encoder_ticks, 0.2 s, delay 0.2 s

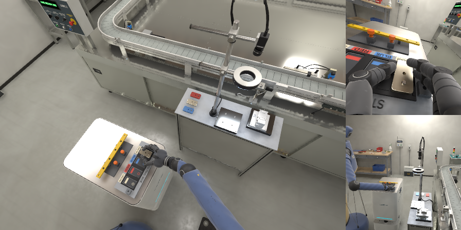R joints 34 59 -66 102 -19 19 123, 700 -158 -9, 30 88 -36, 95 -25 18, 30, tips 0 -28 177, 15 16 175, -15 33 179. Torso joints 850. Base. Camera 362 -465 1111, 49 12 -86, 13 -99 -7
2435,2716,1296,3212,1834,2264,3445,30,0,-28,177,15,16,175,-15,33,179,850,0,0,2048

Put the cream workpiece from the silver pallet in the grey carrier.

2435,2716,1296,3212,1834,2264,3445,39,0,-32,177,15,24,176,-15,37,179,850,0,0,2048
